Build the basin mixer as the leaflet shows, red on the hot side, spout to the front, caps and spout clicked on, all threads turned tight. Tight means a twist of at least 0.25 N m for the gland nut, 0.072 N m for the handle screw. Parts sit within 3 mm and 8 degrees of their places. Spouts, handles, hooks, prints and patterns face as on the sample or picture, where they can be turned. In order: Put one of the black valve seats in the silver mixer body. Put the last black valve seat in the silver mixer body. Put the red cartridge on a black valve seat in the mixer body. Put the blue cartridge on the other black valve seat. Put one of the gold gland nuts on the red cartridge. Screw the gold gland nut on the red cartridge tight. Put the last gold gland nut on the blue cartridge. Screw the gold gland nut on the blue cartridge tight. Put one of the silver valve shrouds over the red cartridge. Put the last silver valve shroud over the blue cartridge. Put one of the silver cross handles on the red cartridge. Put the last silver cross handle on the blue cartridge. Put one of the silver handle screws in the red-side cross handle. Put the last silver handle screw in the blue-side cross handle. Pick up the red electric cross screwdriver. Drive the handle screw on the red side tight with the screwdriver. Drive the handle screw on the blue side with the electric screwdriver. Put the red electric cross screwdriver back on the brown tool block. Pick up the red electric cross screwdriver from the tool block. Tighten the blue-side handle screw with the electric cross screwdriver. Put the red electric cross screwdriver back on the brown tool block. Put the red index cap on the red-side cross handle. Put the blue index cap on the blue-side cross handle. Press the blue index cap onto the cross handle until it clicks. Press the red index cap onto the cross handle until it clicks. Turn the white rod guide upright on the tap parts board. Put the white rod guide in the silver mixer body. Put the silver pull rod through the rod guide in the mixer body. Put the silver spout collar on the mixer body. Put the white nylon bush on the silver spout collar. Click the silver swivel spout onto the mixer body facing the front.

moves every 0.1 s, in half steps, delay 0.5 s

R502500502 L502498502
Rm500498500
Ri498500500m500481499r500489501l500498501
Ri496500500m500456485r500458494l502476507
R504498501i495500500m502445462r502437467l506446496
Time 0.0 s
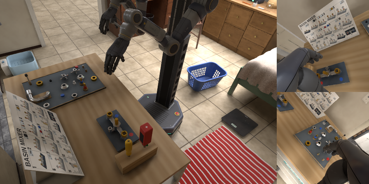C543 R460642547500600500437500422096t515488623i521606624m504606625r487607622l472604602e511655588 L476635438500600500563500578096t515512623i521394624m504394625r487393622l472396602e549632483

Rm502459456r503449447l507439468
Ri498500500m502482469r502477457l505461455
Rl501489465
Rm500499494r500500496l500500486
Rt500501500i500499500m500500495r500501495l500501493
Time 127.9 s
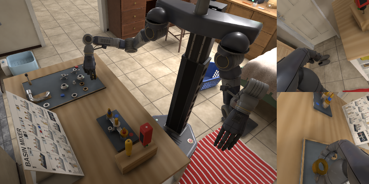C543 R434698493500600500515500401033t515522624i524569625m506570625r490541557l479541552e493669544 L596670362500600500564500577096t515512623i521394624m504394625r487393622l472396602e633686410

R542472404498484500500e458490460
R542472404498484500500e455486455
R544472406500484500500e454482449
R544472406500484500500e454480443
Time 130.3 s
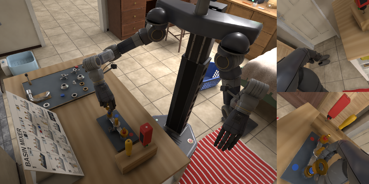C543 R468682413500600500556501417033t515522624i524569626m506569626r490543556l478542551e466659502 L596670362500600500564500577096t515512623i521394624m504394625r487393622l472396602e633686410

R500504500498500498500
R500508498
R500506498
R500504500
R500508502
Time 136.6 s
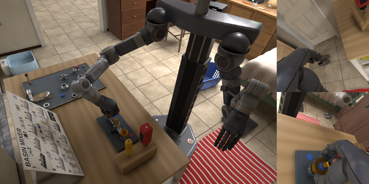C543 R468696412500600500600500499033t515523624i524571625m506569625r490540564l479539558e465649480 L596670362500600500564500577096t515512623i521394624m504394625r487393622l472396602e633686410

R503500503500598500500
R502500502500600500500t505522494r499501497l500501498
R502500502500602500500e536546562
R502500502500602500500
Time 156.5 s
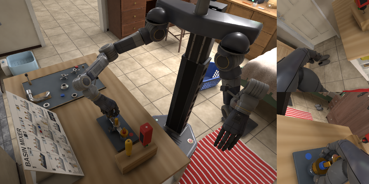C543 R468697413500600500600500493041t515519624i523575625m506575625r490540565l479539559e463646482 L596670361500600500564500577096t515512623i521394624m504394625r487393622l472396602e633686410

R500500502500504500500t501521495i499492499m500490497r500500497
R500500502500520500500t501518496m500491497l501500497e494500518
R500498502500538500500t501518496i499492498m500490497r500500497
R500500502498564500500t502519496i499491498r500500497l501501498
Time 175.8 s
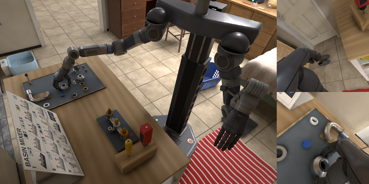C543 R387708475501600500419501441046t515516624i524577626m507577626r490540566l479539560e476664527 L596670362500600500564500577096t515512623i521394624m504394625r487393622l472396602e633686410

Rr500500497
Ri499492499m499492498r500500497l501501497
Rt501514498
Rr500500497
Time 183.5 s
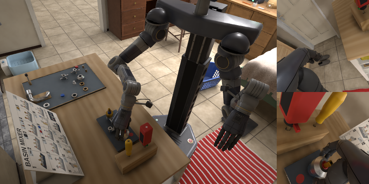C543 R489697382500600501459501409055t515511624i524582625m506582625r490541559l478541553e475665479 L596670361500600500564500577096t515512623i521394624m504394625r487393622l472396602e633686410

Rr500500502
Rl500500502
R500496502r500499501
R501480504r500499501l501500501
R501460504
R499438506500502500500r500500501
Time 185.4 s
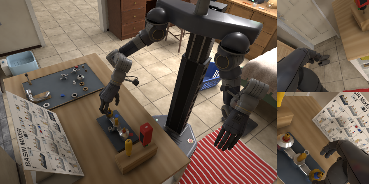C543 R468681413500600500432500426064t515507624i524586625m506587625r490541566l479539559e472667504 L596670362500600500564500577096t515512623i521394624m504394625r487393622l472396602e633686410

R439508594500532502500e534514552
R439508594502530502500e533510546
R441508593502530500500e532508542
R439508594500532500500e531506536
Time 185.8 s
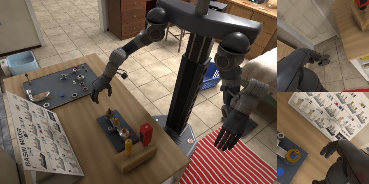C543 R457683431500600500419500441064t515507624i524586625m506587625r490541566l479539559e477670515 L596670362500600500564500577096t515512623i521394624m504394625r487393622l472396602e633686410

R439508594500530500500e528504533
R439508594500530500500e523500530
R439508594500530502500e518498527
R439508594500528502500e515498521
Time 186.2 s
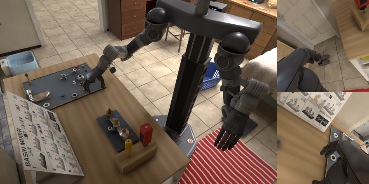C543 R442686454500600500407500464064t515507624i524586625m506587625r490541566l479539559e487674529 L596670362500600500564500577096t515512623i521394624m504394625r487393622l472396602e633686410

R441510593500526500500e511496520
R443512591500526500500e506492517
R447518584500524502500e507494513
R455526572500520502500e508498508
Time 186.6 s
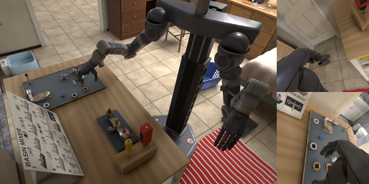C543 R428688474501600500401500487064t515507624i524586625m506587625r490541566l479539559e493674536 L596670362500600500564500577096t515512623i521394624m504394625r487393622l472396602e633686410

R470534548500512500500
R483536526500508502500
R496524509
hold
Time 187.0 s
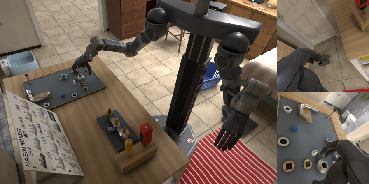C543 R415690494501600499400501507064t515507624i524586625m506587625r490541566l479539559e495673540 L596670362500600500564500577096t515512623i521394624m504394625r487393622l472396602e633686410

R502498502
R502498502500500500500
R502500500
R500510490
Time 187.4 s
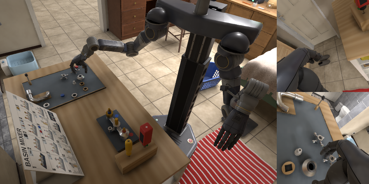C543 R409697503500600499401500515064t515507624i524586625m506587625r490541566l479539559e496674540 L596670362500600500564500577096t515512623i521394624m504394625r487393622l472396602e633686410

R498522482
R500532484
R500536490502500500500
R501530496
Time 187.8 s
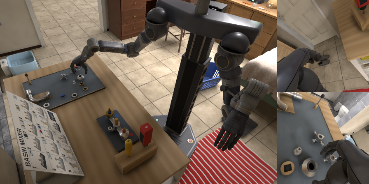C543 R409698503500600500401500516064t515507624i524586625m506587625r490541566l479539559e497675540 L596670362500600500564500577096t515512623i521394624m504394625r487393622l472396602e633686410

R502520500
R502510502
hold
hold
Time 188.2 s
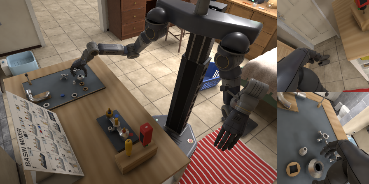C543 R408704500500600500401500516064t515507624i524586625m506587625r490541566l479539559e497676538 L596670362500600500564500577096t515512623i521394624m504394625r487393622l472396602e633686410

Rt500506500i500495500m500496500
Rm500495500
Rt500506500i500495500m500495500
Rt500505500i500495500m500495500
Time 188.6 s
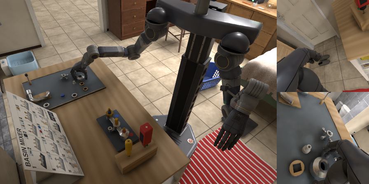C543 R408708500500600501401500516064t515507624i524586625m506587625r490541566l479539559e499678536 L596670362500600500564500577096t515512623i521394624m504394625r487393622l472396602e633686410

Rt500504500i500495500m500495500
Rt500504500i500495500m500495500
Rt500504500i500495500m500495500
Rt500499500i499500500m500495500
Rt501500500i499499500m500499500
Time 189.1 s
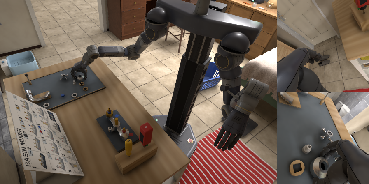C543 R408708500500600501401500516052t515513624i524580625m506581625r490541566l479539559e499678536 L596670362500600500564500577096t515512623i521394624m504394625r487393622l472396602e633686410

Rt501506499i499497499m500498499r500500499
Rt501513499i500494499m500497499r500500497l500500498
Rt501516498i500493499m500494498
Rr500500497l501500497
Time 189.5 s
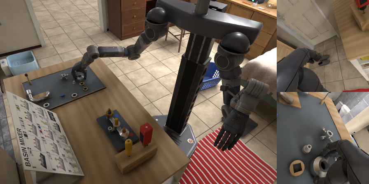C543 R408708500500600501401500516045t515516624i524576625m506576625r490541566l479539559e499678536 L596670362500600500564500577096t515512623i521394624m504394625r487393622l472396602e633686410

Rt500515498i499491499m500493498r500500497
Rl501500498
Rr500500497l500500498
hold
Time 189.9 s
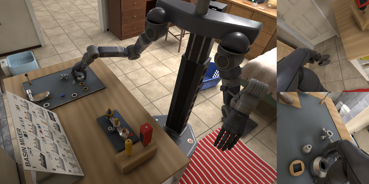C543 R408708500500600501401500516043t515517624i524575625m506575625r490541564l479540558e499678536 L596670362500600500564500577096t515512623i521394624m504394625r487393622l472396602e633686410

Rt502515498i499492499r499500497l500500498
hold
Rr500501498l500501498
hold
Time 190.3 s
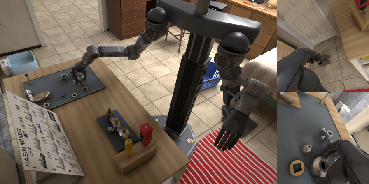C543 R408708500500600500401500516043t514517624i524575625m506575625r491540560l479540555e499678536 L596670362500600500564500577096t515512623i521394624m504394625r487393622l472396602e633686410

R502500500
Rr499501499l500501499
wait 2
R504484499r500501499e494492508
R505466497500498500500
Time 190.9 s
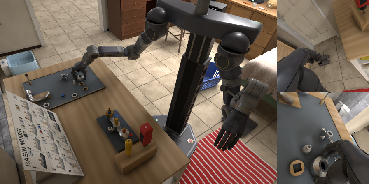C543 R408708500500600500401500516043t515517624i524575626m506575625r490541557l479541552e499678536 L596670362500600500564500577096t515512623i521394624m504394625r487393622l472396602e633686410

R513452485500490500500
R525446466500482500500
R543452443500476500500
R555464424500470500500e493498497
R561472415500466500500e493498495
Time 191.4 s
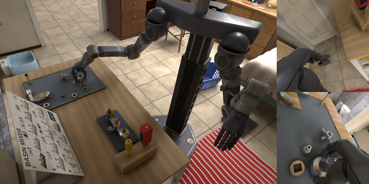C543 R409705499500600501401500515043t515517624i524575626m506575625r490542556l478541551e497676537 L596670362500600500564500577096t515512623i521394624m504394625r487393622l472396602e633686410

R563474414500464500500e488498492
R563474414498462500500e483496489
R561474415500462498500
R559474417500462498500
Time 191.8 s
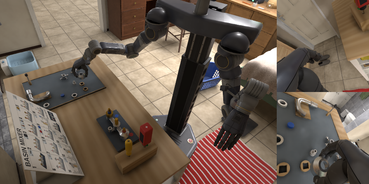C543 R417695487500600501400500498043t515517624i524575626m506575625r490542556l478541551e496675537 L596670362500600500564500577096t515512623i521394624m504394625r487393622l472396602e633686410

R558476419500462500500
R558476419498462500500e466486477
R559476417498462498500e461480474
R559476417500462500500e458480466
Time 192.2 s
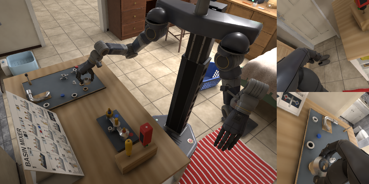C543 R428690471500600500404500473043t515517624i524575626m506575625r490542556l478541551e494675536 L596670362500600500564500577096t515512623i521394624m504394625r487393622l472396602e633686410

R559476417500462500500e456480459
R561474417500462498500e456478450
R561474415500464498500e457476444
R561478415498466500500e462476439
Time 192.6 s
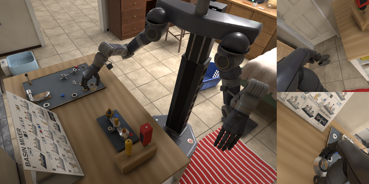C543 R442685450500600500417500444043t515517624i524575626m506575625r490542556l478541551e485672530 L596670362500600500564500577096t515512623i521394624m504394625r487393622l472396602e633686410

R561482417498468500500e468478438
R553494427498472500500e479484441
R544506439498478500500e489492453
R529520465500486500500
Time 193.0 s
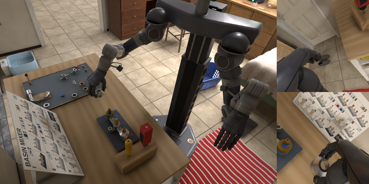C543 R454680434500600501434501425043t515517624i524575626m506575625r490542556l478541551e477668522 L596670362500600500564500577096t515512623i521394624m504394625r487393622l472396602e633686410

R513526487
R504518499
R500506502498500500500
R500500502
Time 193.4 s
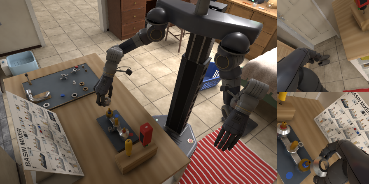C543 R466678415500600501454501411043t515517624i524575626m506575625r490542556l478541551e470663507 L596670361500600500564500577096t515512623i521394624m504394625r487393622l472396602e633686410

hold
hold
R498504502499500496500
R497508505
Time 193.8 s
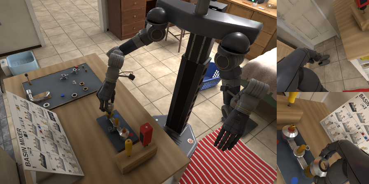C543 R468682413499600501456501410043t515517624i524575626m506575625r490542556l478541551e471664506 L596670362500600500564500577096t515512623i521394624m504394625r487393622l472396602e633686410

R497506505500500498500
R498504502
R500508502
R502512502
R502518502
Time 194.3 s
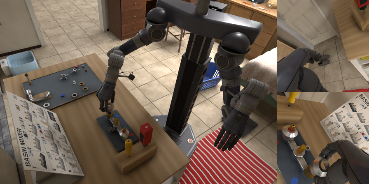C543 R468683413501600500456501410043t515517624i524575626m506575625r490542556l478541551e472665507 L596670362500600500564500577096t515512623i521394624m504394625r487393622l472396602e633686410

R502524502
R500530502
R500534502t503515497m500494499r500501500
R500532502
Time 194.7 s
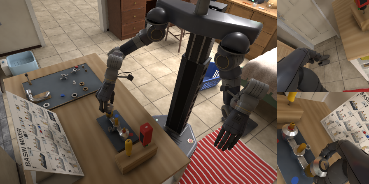C543 R467685413501600500456501410043t515517624i524575626m506575625r490542556l478541551e472666508 L596670362500600500564500577096t515512623i521394624m504394625r487393622l472396602e633686410

R500528502e508508506
R502522502
R500514502
R500508502
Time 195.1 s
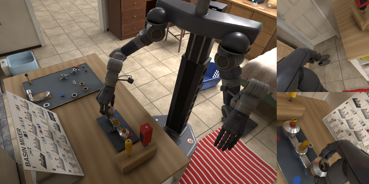C543 R468691413501600500456501410043t515517624i524575626m506575625r490542556l478541551e476670509 L596670362500600500564500577096t515512623i521394624m504394625r487393622l472396602e633686410

Rt500515498
hold
hold
Rt500507499i499496499m500497499
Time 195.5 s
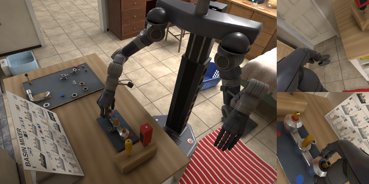C543 R468697413501600500456501410043t516517624i524575626m507575625r490543556l478541551e477672510 L596670362500600500564500577096t515512623i521394624m504394625r487393622l472396602e633686410

Rt501500500i500501500m500499500
Rt501499500i500502500m500502500
Rt501498500i500503500m500503500
Rt500497500i500504500m500504500
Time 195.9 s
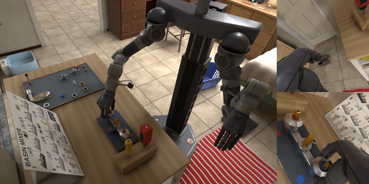C543 R468697413501600500456501410043t516517624i524575626m507575625r490543556l478541551e478672511 L596670362500600500564500577096t515512623i521394624m504394625r487393622l472396602e633686410

Rt500494500i500506500m500506500r500499502l500499501
R502498502t499496500r500500504l500499504
Rr500498506l500499503
Rr500499503l501499505
Rr500500502l501499504
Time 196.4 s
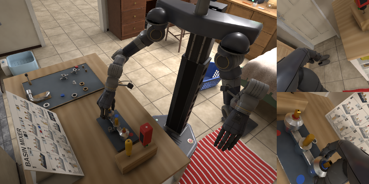C543 R468697413501600500456501410049t516515624i524579625m507578625r490543556l478541551e478672511 L596670362500600500564500577096t515512623i521394624m504394625r487393622l472396602e633686410

Rr500500502l501499504
Rl500500502
Rr500500502
Rr500500502l500500501
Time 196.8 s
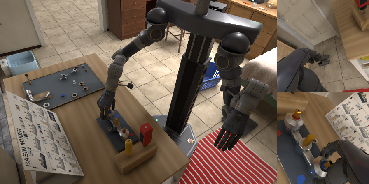C543 R468697413501600500456501410057t515511624i524583626m507583625r490541561l478540555e478672511 L596670362500600500564500577096t515512623i521394624m504394625r487393622l472396602e633686410

hold
R500490502r500499501
R500472502r500499501
R499452504
R495436507
R484426518500504500500t500509500i500492500m500492500e468464495
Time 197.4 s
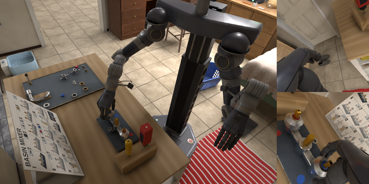C543 R468697413501600500456501410058t515510624i524583626m507583625r490541565l478539559e478672511 L596670362500600500564500577096t515512623i521394624m504394625r487393622l472396602e633686410

R469424534500512500500t500504500i500498500m500498500e471462507
R452436552500518500500t500515498i499493499m499493498r500500498l500500498e481470523
R439458567500520500500t500504500i500494500m500495500r500500501l501500500e495484540
R431478575500520500500t500503500i500495500r500500501e507496550
